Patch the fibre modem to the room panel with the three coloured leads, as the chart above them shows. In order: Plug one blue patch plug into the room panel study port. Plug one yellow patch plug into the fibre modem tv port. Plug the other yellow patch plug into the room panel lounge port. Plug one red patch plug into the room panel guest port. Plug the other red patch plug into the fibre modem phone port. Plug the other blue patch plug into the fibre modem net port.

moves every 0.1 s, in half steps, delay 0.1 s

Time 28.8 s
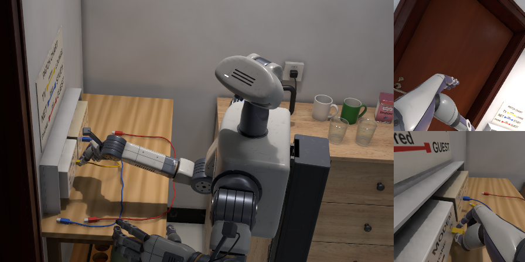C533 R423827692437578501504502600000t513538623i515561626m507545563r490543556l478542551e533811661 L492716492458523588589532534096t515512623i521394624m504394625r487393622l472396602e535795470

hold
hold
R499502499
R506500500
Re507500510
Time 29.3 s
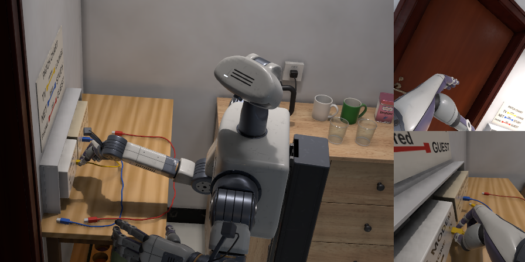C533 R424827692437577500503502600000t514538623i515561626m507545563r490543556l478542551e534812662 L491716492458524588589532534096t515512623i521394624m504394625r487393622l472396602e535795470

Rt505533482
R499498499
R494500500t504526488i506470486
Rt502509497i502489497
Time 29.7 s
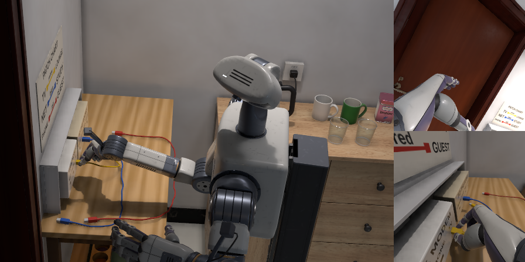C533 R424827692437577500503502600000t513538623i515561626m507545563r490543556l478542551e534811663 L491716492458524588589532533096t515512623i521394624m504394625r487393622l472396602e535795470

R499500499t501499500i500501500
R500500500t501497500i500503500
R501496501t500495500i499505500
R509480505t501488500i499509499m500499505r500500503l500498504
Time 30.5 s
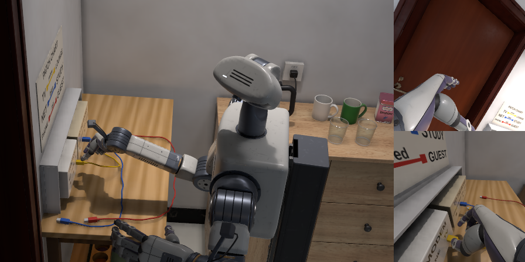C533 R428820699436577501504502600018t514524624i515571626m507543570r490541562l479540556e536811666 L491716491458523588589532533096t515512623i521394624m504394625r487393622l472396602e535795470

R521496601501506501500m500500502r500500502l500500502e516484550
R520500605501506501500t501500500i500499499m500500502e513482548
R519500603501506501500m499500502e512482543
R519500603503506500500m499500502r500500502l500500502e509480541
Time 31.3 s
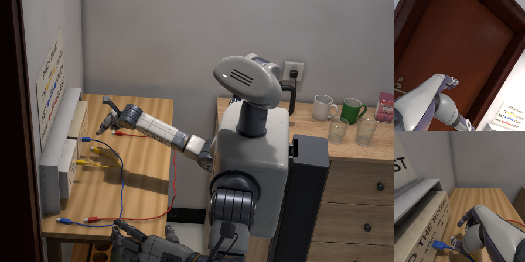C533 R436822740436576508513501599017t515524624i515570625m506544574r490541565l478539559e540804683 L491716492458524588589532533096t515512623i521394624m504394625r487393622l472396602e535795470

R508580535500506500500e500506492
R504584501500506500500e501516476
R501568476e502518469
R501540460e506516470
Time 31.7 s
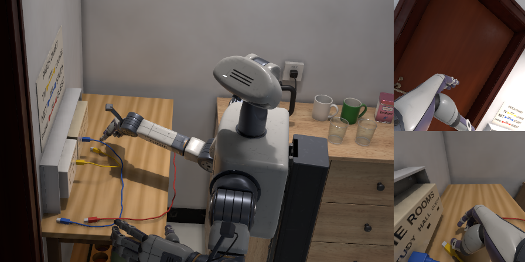C533 R437837743436576510516501599018t515524624i515570625m506544574r490540566l478539560e541806680 L491716492458524588589532533096t515512623i521394624m504394625r487393622l472396602e535795470

R501516457e508514474
R502502472e505510486
hold
hold
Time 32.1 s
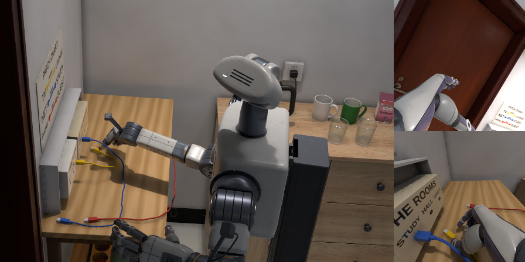C533 R437839737436576510517501599017t515524624i515570625m506544574r490540566l478539560e542808677 L491716492458524588589532533096t515512623i521394624m504394625r487393622l472396602e535795470

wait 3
R499498499
Rt499500500
hold
hold
R487518502501504501500t500504500i500496500
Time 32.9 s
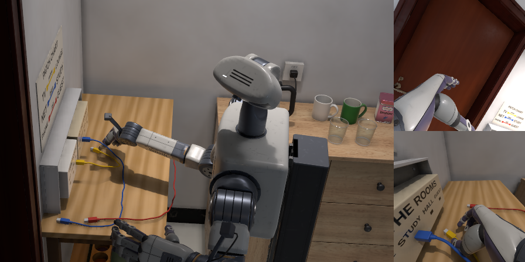C533 R437838737436576510516501599017t514524624i515570625m506544574r490540566l478539560e541808677 L491716492458524588589532533096t515512623i521394624m504394625r487393622l472396602e535795470

R476536502501506501500
R473542502t501501500i500501500
R479532502501504499500t501505499i500496499r500500499l501500499
R489520500t500504500i500496500r499500500l501500500
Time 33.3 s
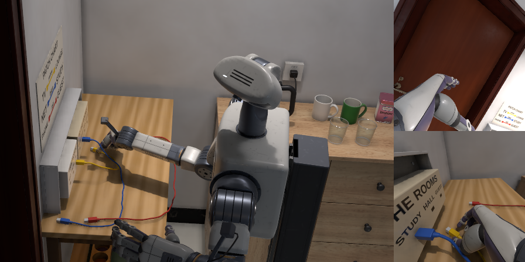C533 R433845738436576512519500598014t515527624i515568625m506544574r490540566l478539559e535807674 L491716492458524588589532533096t515512623i521394624m504394625r487393622l472396602e535795470

R496512499t500504500i500497500
R500506500500500500500t500503501i500497501r500500501
Rt500504500i500496500
Rt499504500
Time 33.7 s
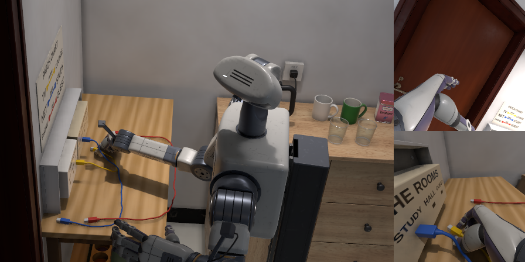C533 R432846738436576513520500598007t516532625i515564626m506544574r490540566l479539559e534807674 L491716491458524588589532533096t515512623i521394624m504394625r487393622l472396602e535795470

Rt499506500i500494500
Rt500506498i501495498r500500499
R501500501t501513496i502487496m500500497r500500497l500500498
R507484501500498500500t501521493i503480493
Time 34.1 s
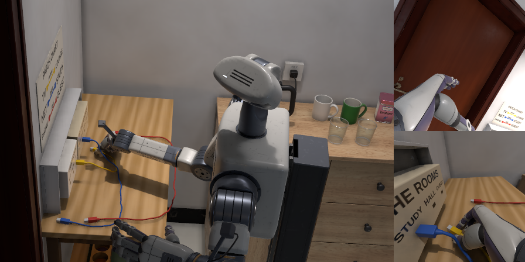C533 R432846738436576513520500598004t516533625i516561625m506544574r490540566l479539559e535807674 L491716491458523588589532533096t515512623i521394624m504394625r487393622l472396602e535795470

R513460501t501518494i503484495m500500497r500500497l501500497
R517428502503492500500t501512497i502489497m500500497r500500497e532494527
R518404501503486500500t502511497i502490497m500500497r500500497l501500498e535488538
R517394494501482499500t502513496i501488496m500500497r500500497l500500498e536484541
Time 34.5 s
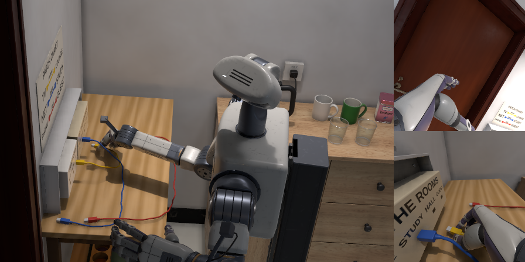C533 R435836738436576511516499599002t514535625i516560626m506544570r490540562l479539556e540806678 L491716492458524588589532533096t515512623i521394624m504394625r487393622l472396602e535795470

R513400483500482500500t503515495i502486495m500500497r500500497l500500498e530486536
R507430454500482500500t503516495i502485495m500500497l500500498e526496516
R501466425500484500500t503518494i503483494m500500497r500501497l500501498e521508492
R495500408500486500500t503519493i503482493m500500497l500501498e517518472
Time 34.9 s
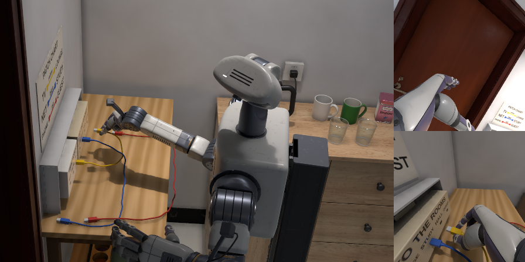C533 R437820732435576504504498600002t514535625i516560626m506544566r491540559l479540554e546806681 L491716492458524588589532533096t515512623i521394624m504394625r487393622l472396602e535795470

R492518411501490501500m500500497l500501498e513520466
R490536431501494499500t503514496i501487496m500501498r499501499
R487544455t504509498i500491498l500501499
R478534477t505509498r499502499
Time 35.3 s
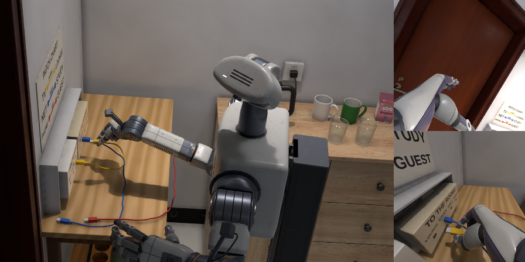C533 R436824716435576501498498600002t512535624i516560626m506545563r490541557l479541552e547809675 L491716491458524588589532533096t515512623i521394624m504394625r487393622l472396602e535795470

R474514490
R480502498i502490496m500500501
hold
hold
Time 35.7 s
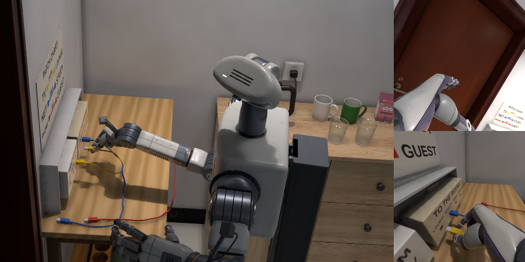C533 R431827714435576501498498600003t514534625i516560626m506545563r490542556l478542551e544809673 L491716492458524588589532533096t515512623i521394624m504394625r487393622l472396602e535795470

hold
hold
hold
hold
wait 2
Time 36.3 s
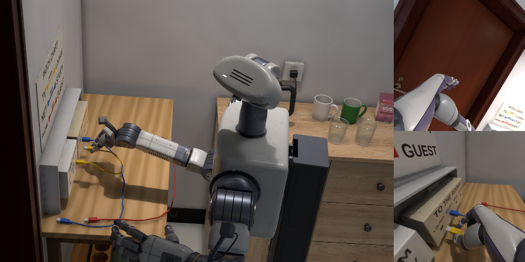C533 R432827714435576500498498600003t514534625i516560625m506545564r490542556l478542551e544809673 L491716492458524588589532533096t515512623i521394624m504394625r487393622l472396602e535795470

hold
R493500499500498500500
R487500499500496500500
R484500499
R487502499
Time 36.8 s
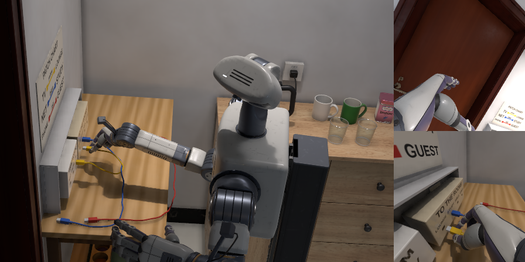C533 R430827714435576499496498600003t514534625i516560625m506545564r490542556l478542551e542809674 L491716492458524588589532533096t515512623i521394624m504394625r487393622l472396602e535795470

R490500499
R490500499
R490500499
R490500499
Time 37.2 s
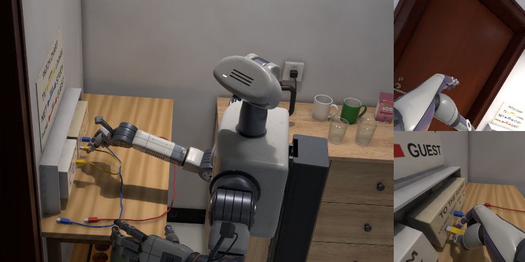C533 R427827713435576499496498600003t514534625i516560625m506545564r490542556l478542551e540809673 L491716492458524588589532533096t515512623i521394624m504394625r487393622l472396602e535795470

R491500497
R491500497
Rt502512496
Rt502513496i501489497
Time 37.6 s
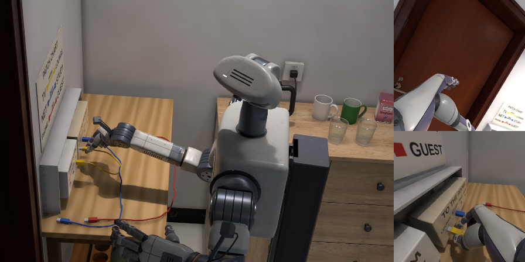C533 R426827713436576499496498600003t514535625i516560625m506545564r490542556l478542551e539809673 L491716492458524588589532533096t515512623i521394624m504394625r487393622l472396602e535795470

Rt503515495i501487496m500500499r500501500
Rt504516495i502484495
Rt504517494i503482494
R494500497t506527489i505473488m500500501
R491500495t507537481i507464480
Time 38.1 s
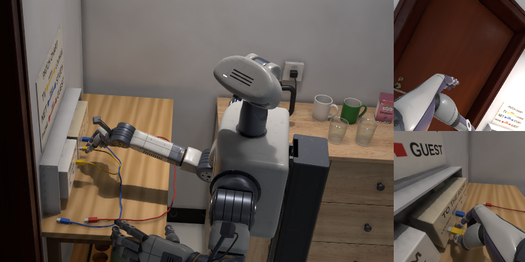C533 R426827713436576500497498600002t513536624i516560626m506545563r490543556l478542551e539809673 L491716492458524588589532533096t515512623i521394624m504394625r487393622l472396602e535795470

R488500492i508464480
R485500489i507463479m500500499
R481500488
R481502488i508463480
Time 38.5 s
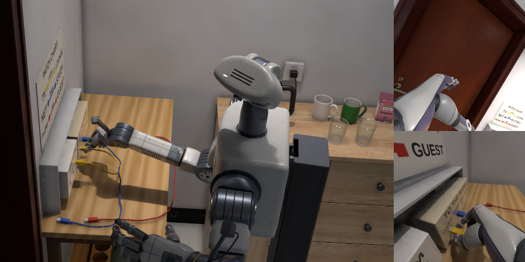C533 R425827713436577500497497600001t513537624i516560626m506545563r490543556l478542551e537809672 L492716492459524588589532533096t515512623i521394624m504394625r487393622l472396602e535795470

R477500487
R475500485
R474500487
R474502490
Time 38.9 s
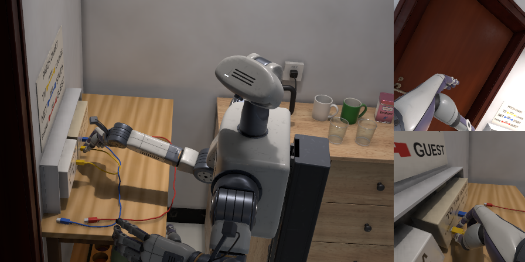C533 R424827713436577501498497600000t512538623i515561626m507545563r490543556l478542551e536808672 L492716492458524588589532533096t515512623i521394624m504394625r487393622l472396602e535795470

R483502492
R490502496
R493502499e506498508
Re503498508
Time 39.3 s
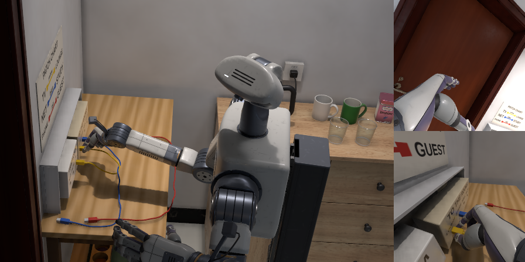C533 R423827713436577500497498600000t512538624i515561626m507545563r490543556l478542551e535808672 L492716492458524588589532533096t515512623i521394624m504394625r487393622l472396602e535795470

R491502495
hold
hold
R497500497
R504500498
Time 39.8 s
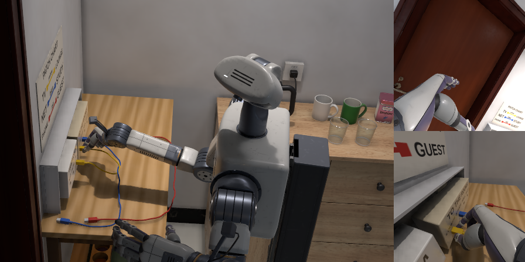C533 R424827713436576500497498600000t512538624i515561626m507545563r490543556l478542551e536808673 L492716492458524588589532533096t515512623i521394624m504394625r487393622l472396602e535795470

R506500500
Rt507536481
R499500499
R496500499t504528487i506470486
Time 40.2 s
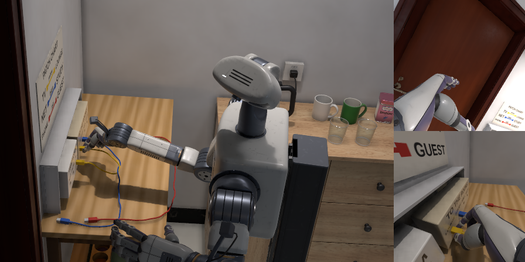C533 R424827713435576500496498600000t513538624i515561626m507545563r490543556l478542551e537808673 L491716492458524588589532533096t515512623i521394624m504394625r487393622l472396602e535795470

Rt502510497i502489497
R499500499t501499500i500501500
Rt501497500i500503500
R501496501t500495500i499505500
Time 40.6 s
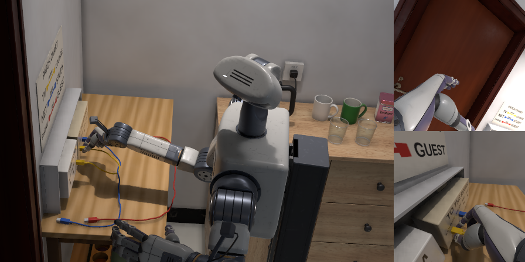C533 R424827713435576499496498600004t513535624i515563626m507545563r490543556l478542551e536808673 L491716492458524588589532533096t515512623i521394624m504394625r487393622l472396602e535795470

R510480504t502487500i500510499m500499505r500498503l500499501
R523462510t502489500i500508499m500499504r500497504l501498505
R537460534499502501500t502493500i500503499m500499508r500498507l500499504
R549472562499504501500i500499500m500500506l500499503e538488538
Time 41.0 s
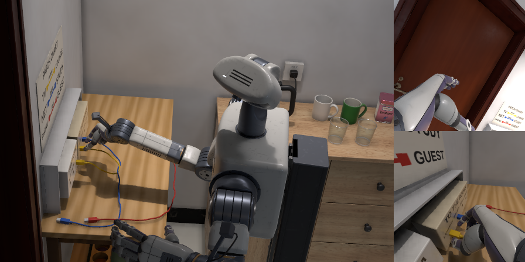C533 R428821716435576500497498600019t515524624i515572625m507544568r490540561l478540555e539808675 L491716491458524588589532533096t515512623i521394624m504394625r487393622l472396602e535795470

R555486581499506501500i500498500m500500506r500500504l500500502e544484544
R556496590m500500502e545484542
R554502594499504501500i500499500m500500502r500500502l501500502e543484539
R554506594499506501500r500500502e540482537
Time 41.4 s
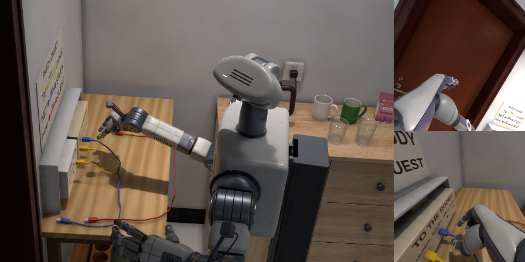C533 R439820733434575501500499600018t515524624i515570625m507544573r490540565l478540557e548805684 L491716492458524588589532533096t515512623i521394624m504394625r487393622l472396602e535795470

R550516593499508501500l500500502e534482531
R546528595
R539544591500506500500
R533556588500506500500
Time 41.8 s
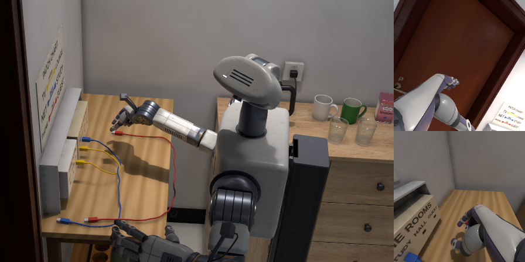C533 R448825752434575503504500600018t515524624i515570625m507544574r490540566l478540559e554801689 L491716492458524588589532533096t515512623i521394624m504394625r487393622l472396602e535795470

R527562582499506501500l501499501
R524560580499506501500
R522550564
R516536545500504500500e491488513
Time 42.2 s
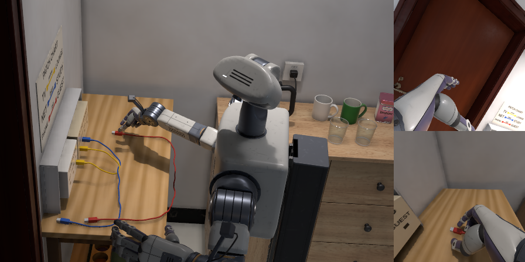C533 R453837767434575504507501600018t515524624i515570625m507544574r490540566l479539560e552799692 L491716492458524588589532533096t515512623i521394624m504394625r487393622l472396602e535795470

R508518524
hold
hold
hold
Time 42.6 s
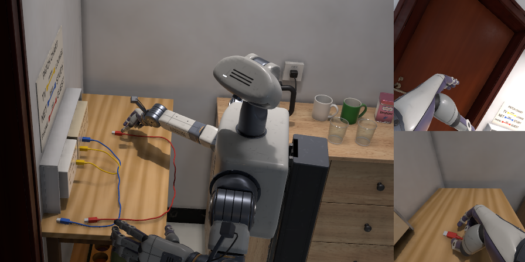C533 R454839770434575505509501600018t515524624i515570625m507544574r490540566l479539560e551798693 L491716492458524588589532533096t515512623i521394624m504394625r487393622l472396602e535795470

hold
hold
R499502501
hold
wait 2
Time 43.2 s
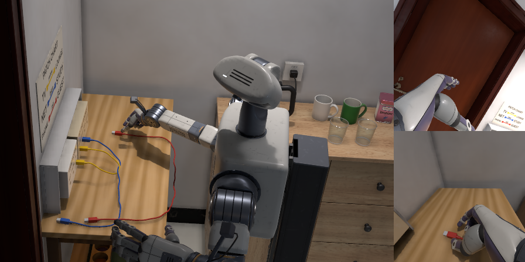C533 R454839770434575505509501600018t515524624i515570625m507544574r490540566l479539560e551798693 L491716492458524588589532533096t515512623i521394624m504394625r487393622l472396602e535795470

R489514500503498500500t500504500i500496500
R480530501503496500500i500495499r500500499l500500499
R476536499i500497500r500500499l500501500
R482528502t500504499i500496499l500500499
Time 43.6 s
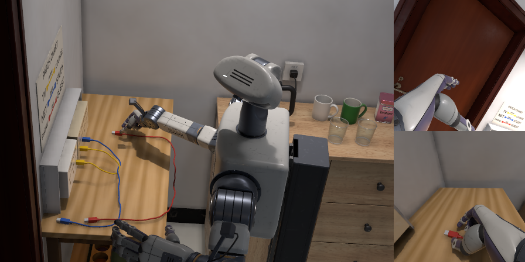C533 R452843770434575505507499600013t515527624i515566625m507544574r490540566l479539559e547798693 L491716492458524588589532533096t515512623i521394624m504394625r487393622l472396602e535795470

R490516502t500503500i500497500r500500501l500500501
R497508500i500496500r500500501
Rt500502501
Rt500503500i500497500
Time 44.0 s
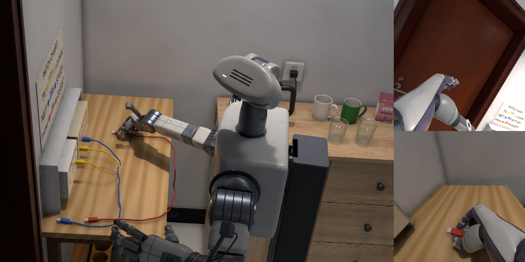C533 R450846770434575505507499600008t515530624i515563625m507544574r490540566l479539560e545798692 L491716492458524588589532533096t515512623i521394624m504394625r487393622l472396602e535795470

Rt500504500i500496500
Rt500505500
Rt500502500i500500501
R500498500t501505498i501495498r500500499l500500499
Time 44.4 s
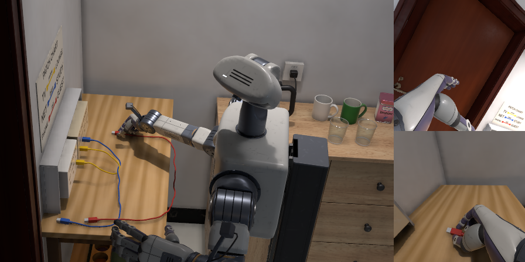C533 R450846770434575505507499600004t515533625i515561626m507544574r490540566l478539560e545798692 L491716492458524588589532533096t515512623i521394624m504394625r487393622l472396602e535795470

R496484496t501511496i502488495m500500497r500500497l501500497
R488466489499498499500t501515494i503483493
R472450477m500500497r500500497l501501497
R458444466497498500500t501515495m500500497r500500497l501500497
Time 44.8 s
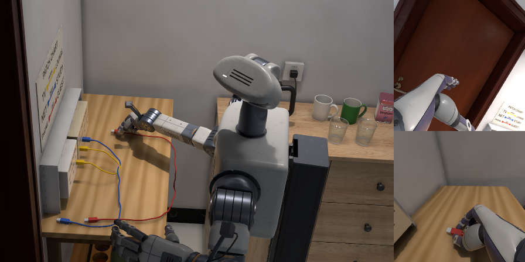C533 R448842769434575504506500600002t515534624i516559625m507544571r490540564l479539557e545798692 L491716492458524588589532533096t515512623i521394624m504394625r487393622l472396602e535795470

R449442458497496500500m500500497r500500497
R447444457497496500500m500500497r500500497l500500498e477494501
R452452464497496500500
R458464475t502515495i502486495m500500497r500501497l500500498
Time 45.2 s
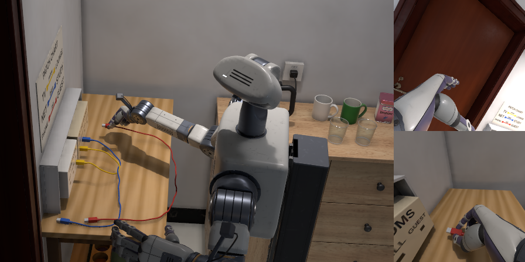C533 R438830761434575502504502600002t515534624i516559625m507544568r490540560l479539554e540797692 L491716492458524588589532533096t515512623i521394624m504394625r487393622l472396602e535795470

R466480487
R470494494m500500497r500501498l500501498
R483500498
Rm500501498r500501498
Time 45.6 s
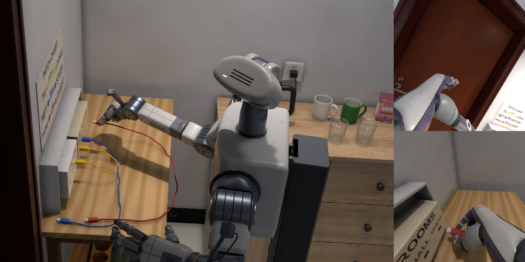C533 R432827758434575501504502600002t515535624i516559625m507544565r490541558l479540552e535796692 L491716492458524588589532533096t515512623i521394624m504394625r487393622l472396602e535795470

hold
Rr499501499l500501499
hold
hold
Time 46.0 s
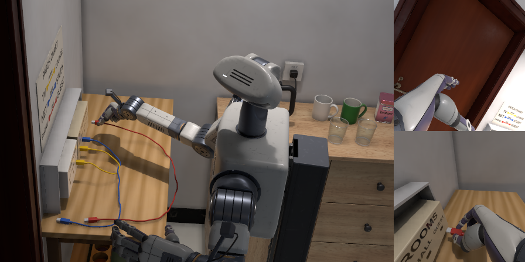C533 R431827758434575501504502600003t515535624i516559625m507545563r490542556l478541551e535796692 L491716492458524588589532533096t515512623i521394624m504394625r487393622l472396602e535795470

Rm500500499r500501499
hold
R496500502
R489500503
R482500502
R483500501
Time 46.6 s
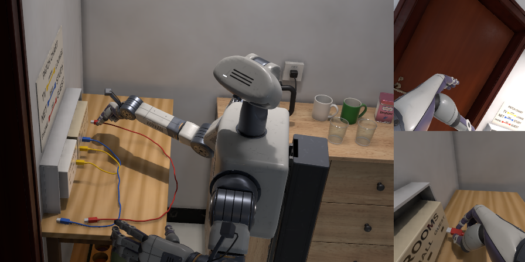C533 R430827759434575501503502600003t515535624i516559625m507545563r490543556l478541551e533795691 L491716492458524588589532533096t515512623i521394624m504394625r487393622l472396602e535795470

R486500501
R489500500
R490500499
R491500497
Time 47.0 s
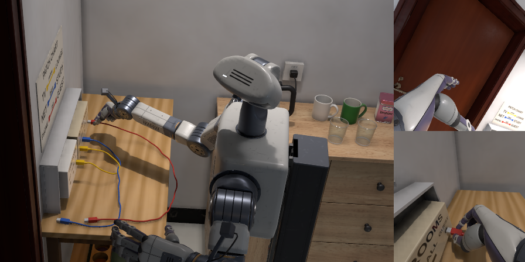C533 R427827759434575501503502600003t515535624i516559625m507545563r490543556l478541551e530795691 L491716492458524588589532533096t515512623i521394624m504394625r487393622l472396602e535795470

R491500497
R490500499
hold
R494500497
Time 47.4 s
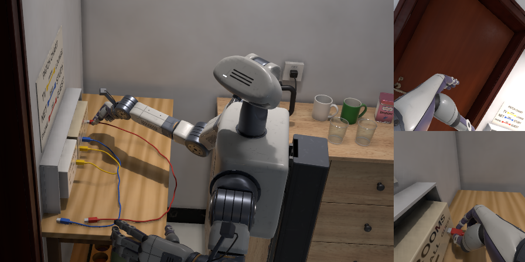C533 R426827759434575501504502600003t514535624i516559625m507545563r490543556l478541551e529794691 L491716492458524588589532533096t515512623i521394624m504394625r487393622l472396602e535795470

hold
hold
R496500499
Rt504518494i504481493
R493500496t505529487i506471486m500500501r500500501
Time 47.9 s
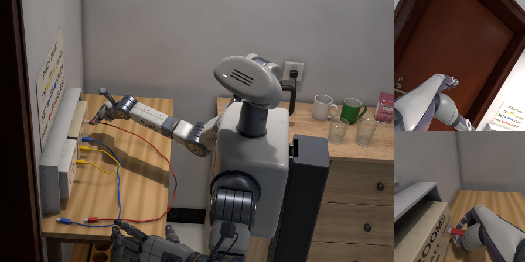C533 R426827759434575501504502600002t514535623i516559625m507545563r490543556l478541551e529794691 L491716492458524588589532533096t515512623i521394624m504394625r487393622l472396602e535795470

R488500492t506533484i507467482
R485502489i505466481r500501500
R483502489t506533484
R481502488m500500499
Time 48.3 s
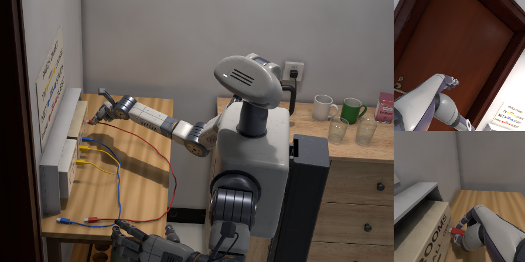C533 R425827758434575501504502600001t515536623i516559625m507545563r490543556l478541551e528794690 L492716492458524588589532533096t515512623i521394624m504394625r487393622l472396602e535795470

R477502487
R474502487
R471502487
R471502490
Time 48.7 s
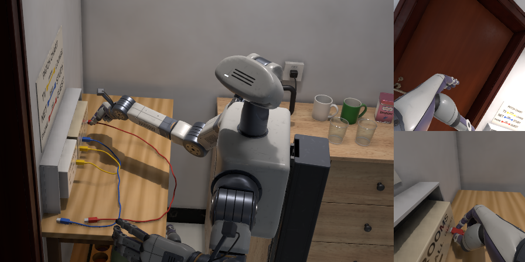C533 R424827758434575502505502600001t514537623i516560625m507545562r490543556l478541551e526794690 L492716492459524588589532533096t515512623i521394624m504394625r487393622l472396602e535795470

R474504492
R484502494
R490502496t506531484
R490504496
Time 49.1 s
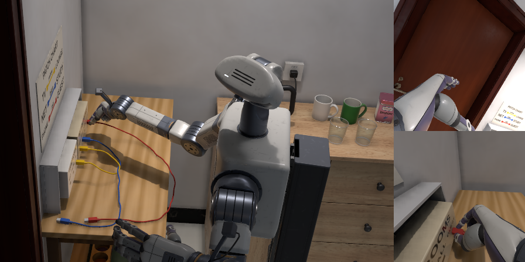C533 R423827758434575501504502600000t513537623i516560625m507545562r490543556l478541551e525793690 L492716492458523588589532533096t515512623i521394624m504394625r487393622l472396602e535795470

hold
hold
hold
R497502497
R503500500
